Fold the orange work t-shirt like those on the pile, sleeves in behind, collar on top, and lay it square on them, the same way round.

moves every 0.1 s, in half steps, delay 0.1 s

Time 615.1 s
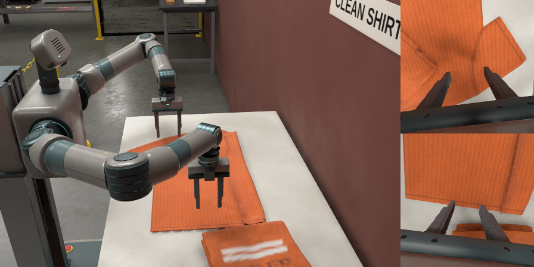C529 R503711514501600500600499508060e457632445 L462711635499600500400499492081e437633715

B454502500
B465502499
B478501500
hold
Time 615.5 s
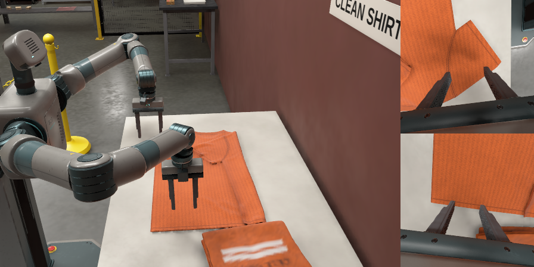C529 R485711513501600500600499508060e437632444 L444711634500600500400500492081e417633714

hold
hold
hold
hold
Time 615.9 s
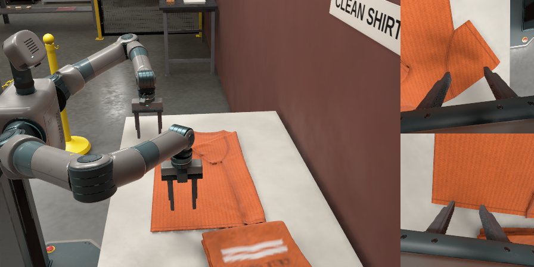C529 R485712513501600500600499508060e435632444 L444712634499600500400499492081e415633714

hold
hold
hold
R484502497500500500496 L486502497500500500493
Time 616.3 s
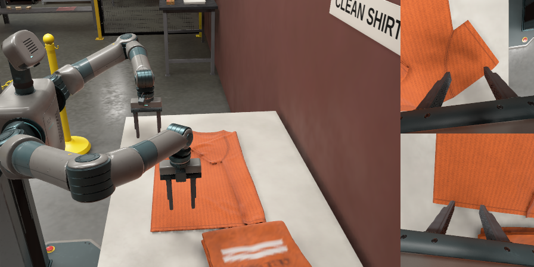C529 R484711513501600500600499508060e435632444 L443711634499600500400499492081e415633714

R465504492500500500492 L470506496500500500484
R447510490 L453512493
R439516486500500500494 L445520492500500500489
R435526486 L443528492
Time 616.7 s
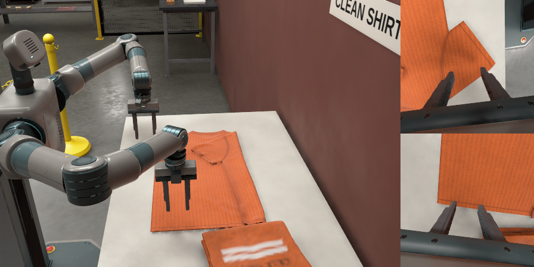C529 R479712512501600500600499508046e433632442 L439713634499600500400499492054e414633714

R437532488500500502494 L445534492500500500489
R445538490 L451538493
R453542493 L460542495500500498496e508522497
R464544495 L468544496e508526499
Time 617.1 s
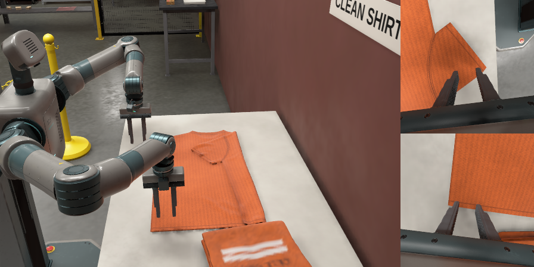C529 R469719510501600500600499508040e428636436 L430719632500600500400500492039e415637714

R472546498498500502500 L476544498e508524497
R482544499e506514502 L484542499
R488540501500500500497 L490538501
R494526500500500500500 L494526500
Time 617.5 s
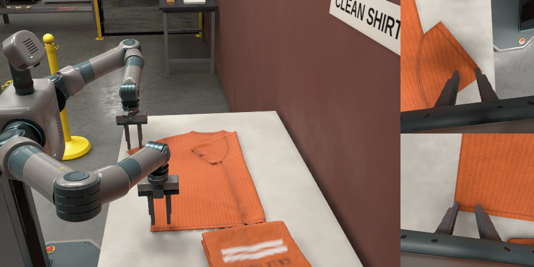C529 R466726509500600500600500508037e428639436 L427726632500600500400500492039e416641714

R496514500
hold
R498500500
hold
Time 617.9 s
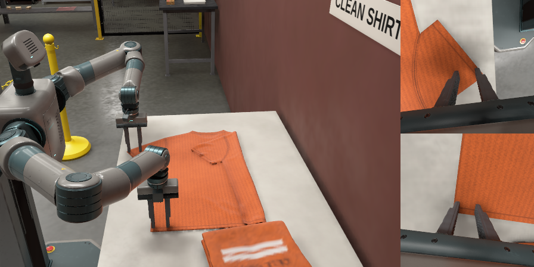C529 R466728509500600500600500508037e429640436 L426728632500600500400500492039e417642714

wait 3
R498502500 L500502500
R496506500 L500506500
R496510500 L498510500
R496510500 L498510500
R498508500 L498510500
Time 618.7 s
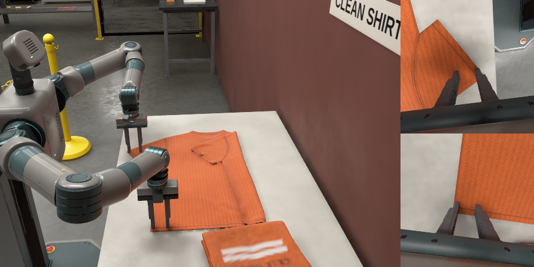C529 R465729509500600500600500508037e429640436 L427729632500600500400500492039e417643714

R498508500 L498508500
hold
R498504500 L498506500500500502500
hold
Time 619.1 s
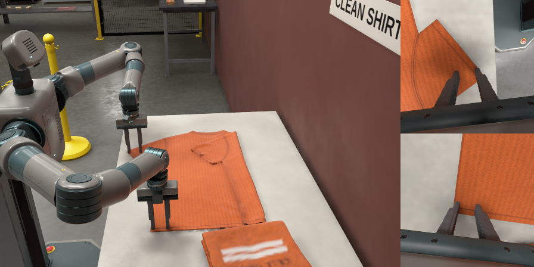C529 R465729509500600500600500508037e429641436 L427729632500600500400500492039e417643714

hold
L498504500
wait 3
R500504500 L500504500
R504504500500500500492 L504504500500500500490
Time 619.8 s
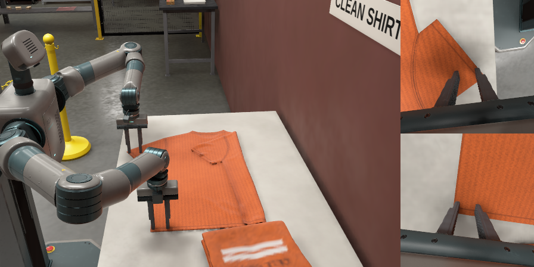C529 R465729509500600500600500508037e429641436 L427729632499600500400500492039e417643714

R506504502 L506504500500500500490
R506504502500500500494 L506504502500500500495
R508504501 L508504501
R508504499500500500493 L508504501500500500493
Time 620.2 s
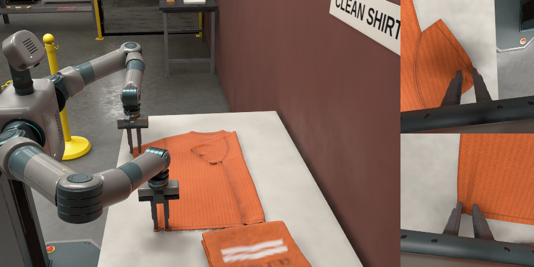C529 R466729510500600500600500508024e429641436 L428729632499600500400499492024e417643714

R508504499 L508504501
R508504499500500500494 L508504501500500500494
R508504501 L508504501
R508504501500500500496 L508504501500500498496
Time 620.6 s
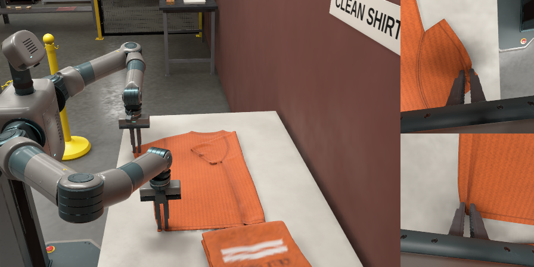C529 R468729510500600500600500508012e430641437 L429729632499600500400499492012e417643714

R508504501 L508504501
R506504500 L508504501
R504504500
hold
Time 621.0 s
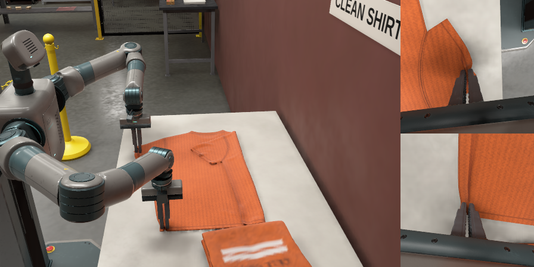C529 R469729510500600500600500508006e430641437 L430729632500600500400500492006e417643714

hold
R500506500
hold
R500504500
hold
hold
hold
hold
hold
R498506500
hold
R498504500
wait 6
R498506500
hold
R498504500
hold
hold
hold
hold
hold
R498506500
hold
R498504500
hold
hold
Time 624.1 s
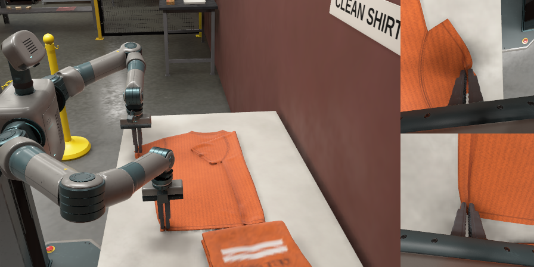C529 R469729510501600500600499508006e430641437 L431729632500600500400500492006e417643714

hold
hold
hold
hold
R498506500
hold
R498504500
hold
hold
hold
hold
hold
R498506500
hold
R498504500
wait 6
R500502500 L500496500
R500498500 L500486500
R500494500 L502474502
R500490500 L504462502500500500495
R500486500500500500495 L508454501
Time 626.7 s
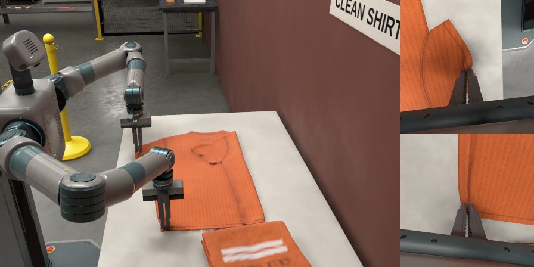C529 R470729510500600500600500508006e430641437 L431727632500600500400500492006e416642714

R502482500 L512450501
R506480502500500502500 L520446501
R510480501 L528444502500500502500
R514480501499500508500 L536440501500500504500e500466494
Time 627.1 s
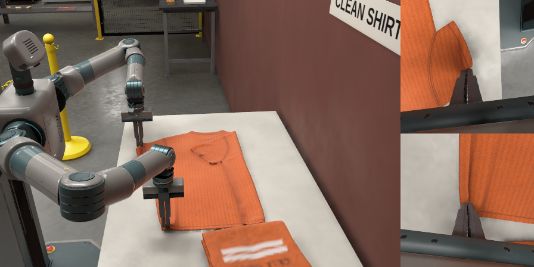C529 R470727510500600500600500508003e430640438 L434719633500600500400500492004e415637714

R516478501499500512500 L544440503501500508500e505466488
R520476503499500516500 L554438504501500508500e507466485
R522476502499500518500 L565440506499500510500e513470479
R526478502497500520500 L577442507499500510500
